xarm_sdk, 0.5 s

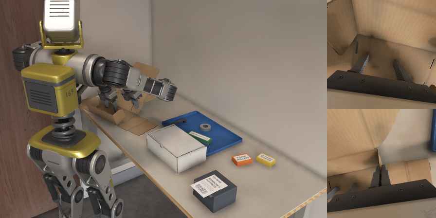R 459 -89 63, 34 -12 -93, -33 -94 0, 3. L 466 75 17, 22 -8 -97, -33 -94 0, 70. Base. Camera -962 -825 865, 82 33 -46, 38 -93 1
right.set_servo_cartesian([459.0, -88.7, 62.9, 180.0, -21.2, -19.2])
right.set_gripper_position(23)
left.set_servo_cartesian([466.2, 74.6, 16.6, -180.0, -13.6, -19.5])
left.set_gripper_position(539)
base.move(0.0, 0.0, 0.0)

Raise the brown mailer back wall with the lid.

right.set_servo_cartesian([428.3, -74.5, 38.7, 180.1, -20.6, -17.7])
right.set_gripper_position(31)
left.set_servo_cartesian([467.7, 75.8, 3.8, -180.1, -13.6, -18.7])
left.set_gripper_position(541)
base.move(-0.1, 0.1, 0.0)
